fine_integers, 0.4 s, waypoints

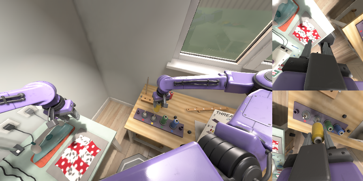R 397 -275 241, 0 0 -100, -15 -99 0, 41. L 420 228 330, 0 0 -100, -9 -100 0, 40. Base. Camera 124 -24 782, 62 -21 -76, -31 -95 0
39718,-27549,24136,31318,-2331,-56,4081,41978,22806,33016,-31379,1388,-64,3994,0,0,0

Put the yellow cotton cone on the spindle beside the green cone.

39339,-27349,15637,31236,-2957,49,3597,41993,22777,33005,-31377,1390,-56,3994,1,0,-1
